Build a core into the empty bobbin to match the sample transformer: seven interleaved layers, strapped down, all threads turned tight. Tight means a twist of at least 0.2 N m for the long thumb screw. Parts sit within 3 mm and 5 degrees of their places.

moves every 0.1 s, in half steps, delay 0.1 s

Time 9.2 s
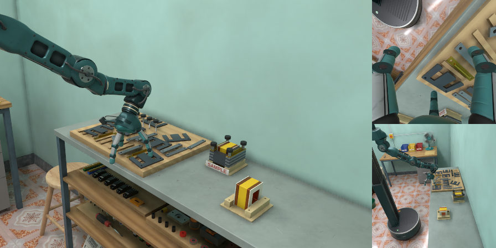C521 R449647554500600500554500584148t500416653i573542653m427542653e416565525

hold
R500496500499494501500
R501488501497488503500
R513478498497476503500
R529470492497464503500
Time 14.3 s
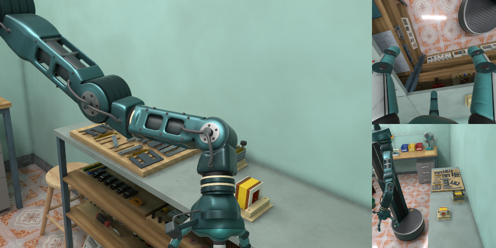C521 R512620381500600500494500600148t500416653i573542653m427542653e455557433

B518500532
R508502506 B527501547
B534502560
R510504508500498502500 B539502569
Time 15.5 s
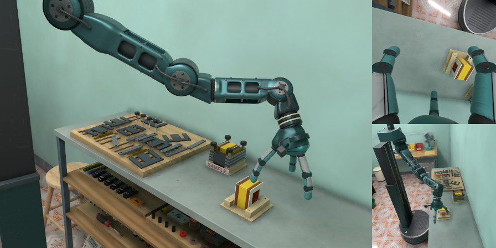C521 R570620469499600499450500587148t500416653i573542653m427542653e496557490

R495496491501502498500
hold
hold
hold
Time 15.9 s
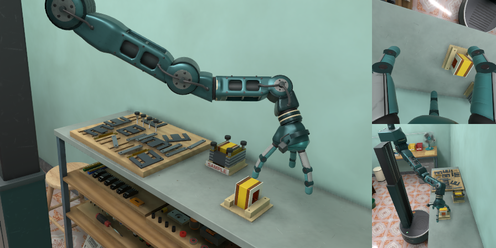C521 R571620472500600500450500586148t500416653i573542653m427542653e496557492

hold
hold
R498500499
hold
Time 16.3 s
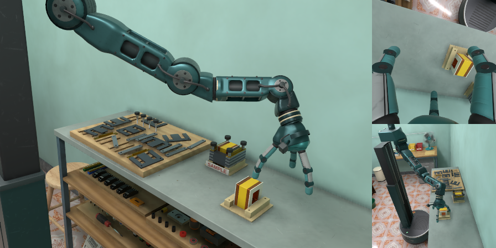C521 R571620472500600500450500586148t500416653i573542653m427542653e496557492

hold
E503501
E521506
E547513
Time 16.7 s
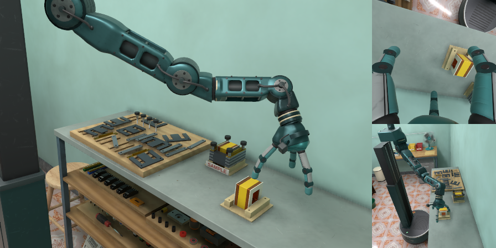C521 R571620472500600500450500586148t500416653i573542653m427542653e496557492

E568519
E569519
E549514
hold
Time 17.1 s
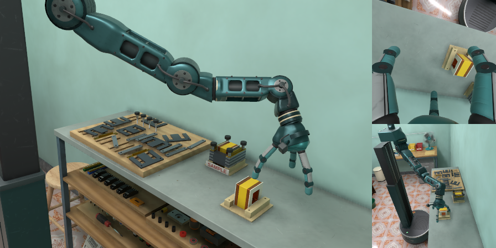C521 R571620472500600500450500586148t500416653i573542653m427542653e496557492

hold
hold
hold
hold
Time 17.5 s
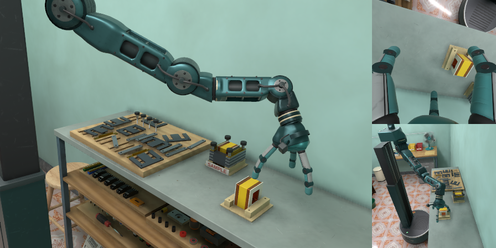C521 R571620472500600500450500586148t500416653i573542653m427542653e496557492

hold
R492500512t500503500i498499500m502499500
R482504525t500504501i495497502m505497502
R466508548t500514504i481489505m519489505
R453510568t500501501i498499501m502499501
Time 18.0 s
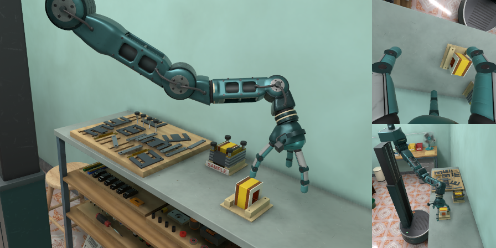C521 R569621475500600500450500586144t500419653i570540654m430540654e494561493

R441514587t500511502i486492503m514492503
R433516596t500494497i508505496m492505496
R429516600t500503500i496498500m504498500
R429516600501498501500t500493497i510506496m490506496
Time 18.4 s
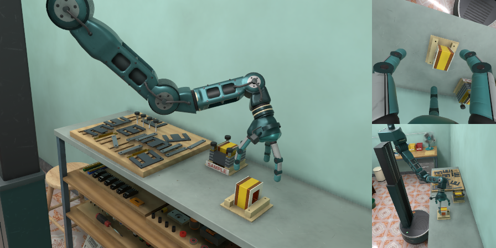C521 R556623494501600499450501586129t500425654i562536655m438536655e483575502

R430516602501496501500
R430514602501494501500
R429510603500494500500
R427508602500492500500t500499500
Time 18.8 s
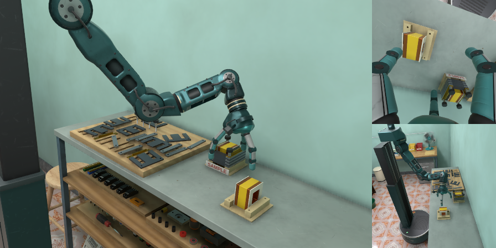C521 R540626515501600500447501585142t500420652i569540653m431540653e471585511

R427508602501490501500
R430508602501490501500
R431510600501490501500
R430512602503488500500
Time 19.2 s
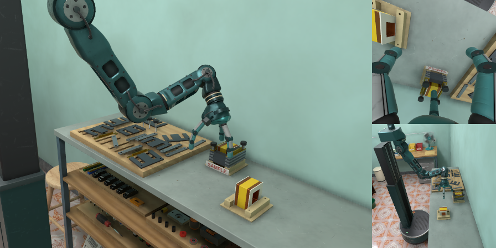C521 R525628537502600500441501581144t500420652i569540652m431540652e460589519

R429518600501488501500
R430522599501486501500
R433528599500486503500
R433532596500488503500
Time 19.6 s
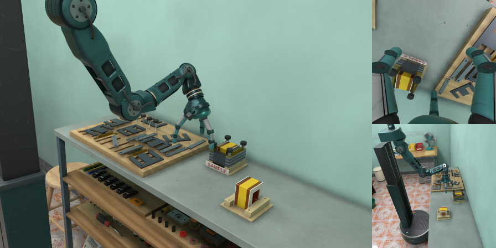C521 R510632559502600501434501575144t500420652i569540652m431540652e452591526

R440530588500488503500
R446528578501490501500
R461522557501494501500
R476514535501496501500
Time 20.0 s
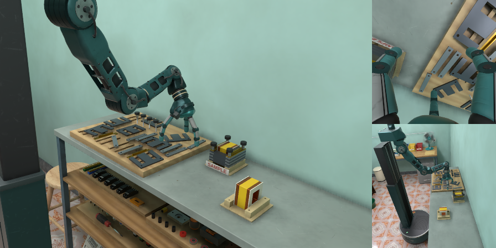C521 R497639577501600500428500570144t500420652i569540652m431540652e447589534

R489506517
R497502506500498500500
R500500500
hold
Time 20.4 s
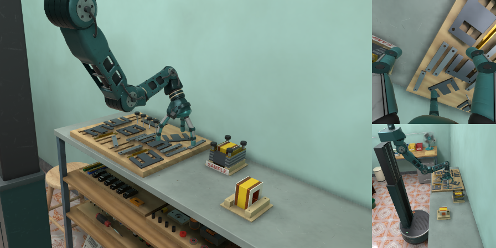C521 R495640580500600500427500568144t500420652i569540652m431540652e447588537

hold
R500506500
R500512500e500512500
R501512499e500516500
hold
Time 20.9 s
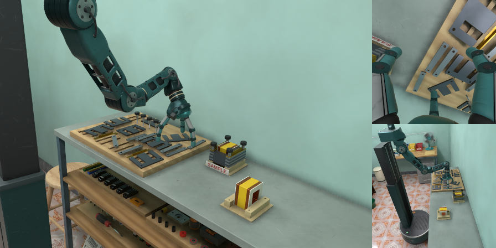C521 R495641580500600500427500568144t500420652i569540652m431540652e446589537

R500500500
hold
hold
hold
hold
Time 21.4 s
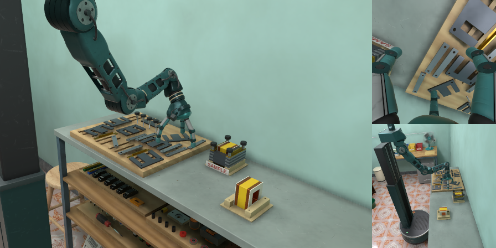C521 R495642580500600500427500568144t500420652i569540652m431540652e446590537

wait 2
R500506500
R500514500
R501526499
R501536499500502500500
R501540499
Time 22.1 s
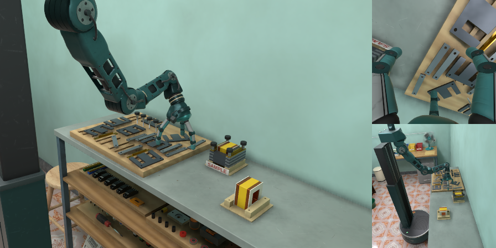C521 R495645580500600500427500568144t500420652i569540652m431540652e446590536

R500538500
R499530499
R500522500
R500512500
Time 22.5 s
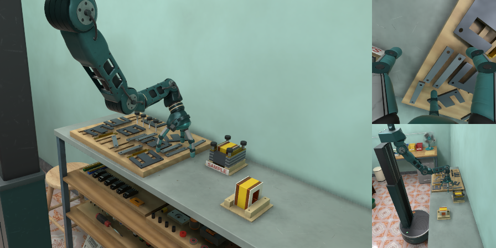C521 R495653580500600500428500569144t500420652i569540652m431540652e447590537

R500506500
hold
hold
hold
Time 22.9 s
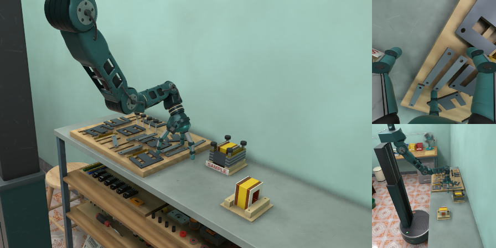C521 R495655580500600500428500569144t500420652i569540652m431540652e447590537

Ri495497500m505497500
hold
Ri494497500m506497500
Ri496498500m504497500
Ri496498500m506497500
Ri494497500m508496500
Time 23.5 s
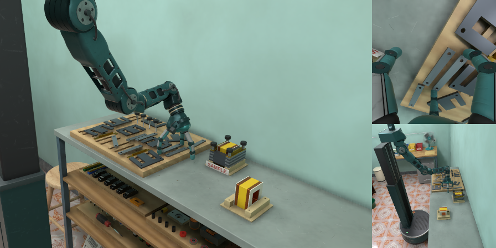C521 R495655580500600500428500569135t500420652i564537652m436537652e447590537

Ri492495500m509495500
Ri490494501m510494501
Ri488493502m510494502
Ri486492503m511494503
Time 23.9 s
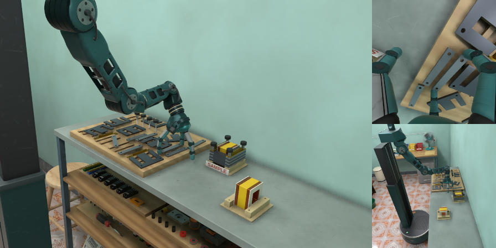C521 R495655579500600500428500569134t500420652i564537651m438536651e447590537

Rm511494504
hold
R500498500
R500494500
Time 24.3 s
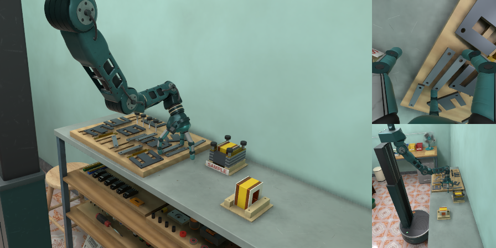C521 R495655580500600500428500569133t500420652i562536652m436537653e447590537

R501488499
R503476494
R505466486
R514456467500502500500
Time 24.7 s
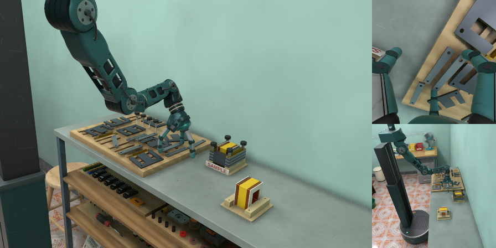C521 R496652579500600500428500569133t500420652i562536652m436537653e446590536

R525450447500504500500
R537450425501504501500
R545454411500504500500
R555460403500506500500
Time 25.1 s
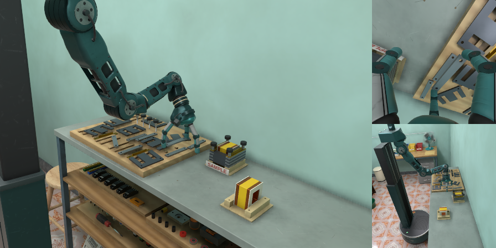C521 R500642569500600501429500570133t500420652i562536652m436537653e447593530

R562464404500506500500
R569470408500506500500
R575476411499506499500
R579478415497504500500
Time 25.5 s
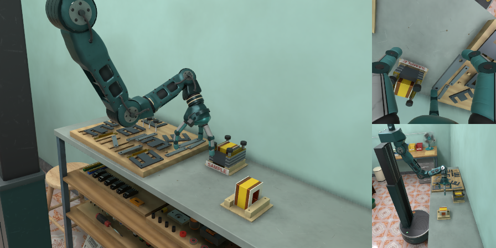C521 R513634548500600501432499573133t500420652i562536652m436537653e451595521

R580480416497504500500
R583476416
R580474416
R579470415
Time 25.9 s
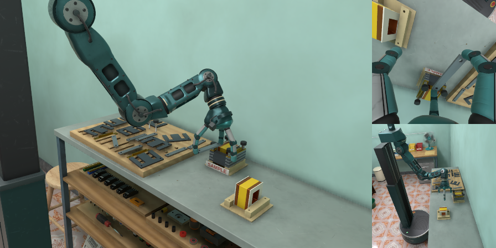C521 R531630530500600500434500575133t500420652i562536652m436537653e462591516

R575468414500500500500
R572464411500498500500
R569462411500496500500
R568460410500494497500
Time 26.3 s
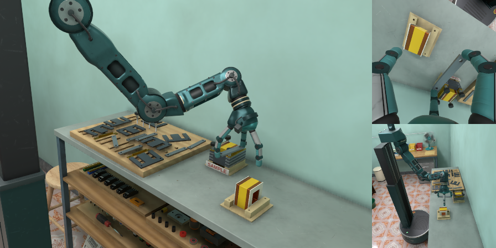C521 R547623512499600500433499575133t500420652i562536652m436537653e474584510

R566460411500494497500
R562464419499494499500
R554470430499494499500
R539480449500494500500
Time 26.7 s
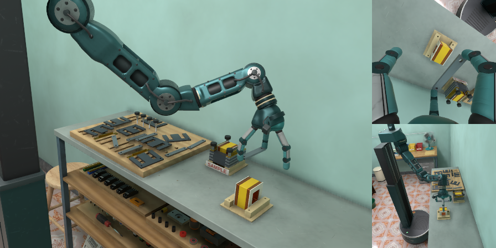C521 R561615493499600500430499572133t500420652i562536652m436537653e486575501

R526486469
R512492487500498497500
hold
hold
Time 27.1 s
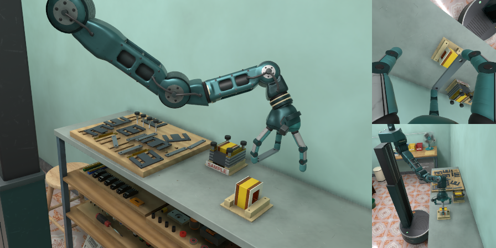C521 R568612485500600500428500569133t500420652i562536652m436537653e491568497

hold
R500500500
R501508499e503506500
R500522500e503520500
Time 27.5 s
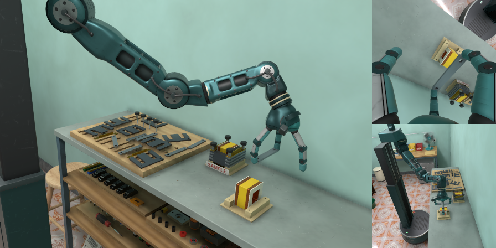C521 R568612485500600500428500569133t500420652i562536652m436537653e490569497

R500538500e500534500
R499548501e500542500
R500548500e500542500
R500542500e500540500
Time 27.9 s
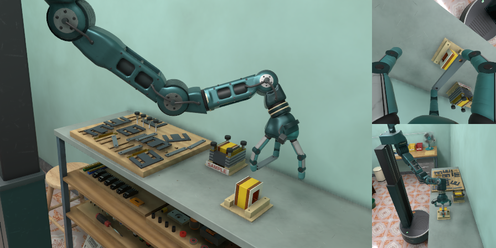C521 R568620485500600500428500569133t500420652i562536652m436537653e490575497

R500536500e500538500
R499536499e500538500
R500534500e503536500
R500536500e503538500
